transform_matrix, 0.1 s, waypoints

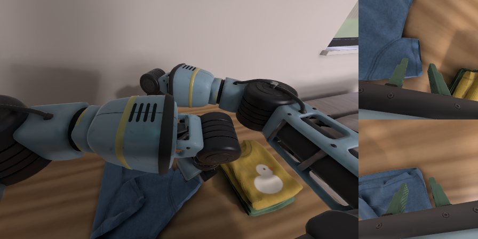R 642 -37 813, 5 6 -100, -1 -100 -6, 43. L 417 -118 810, 26 2 -96, 25 -97 5, 40. Base. Head -16 38. Camera 243 -23 1165, 76 -21 -62, -27 -96 0
right matrix: 0.999 -0.006 0.051 0.642 -0.009 -0.998 0.060 -0.037 0.051 -0.061 -0.997 0.813; gripper: 0.043
left matrix: 0.931 0.253 0.263 0.417 0.257 -0.966 0.019 -0.118 0.259 0.050 -0.965 0.810; gripper: 0.040
base: 0.000 0.000 0.000
head: -0.275 0.668

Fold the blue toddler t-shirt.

right matrix: 0.999 -0.006 0.051 0.642 -0.009 -0.998 0.061 -0.037 0.051 -0.061 -0.997 0.809
left matrix: 0.931 0.253 0.264 0.417 0.257 -0.966 0.018 -0.118 0.259 0.051 -0.964 0.806
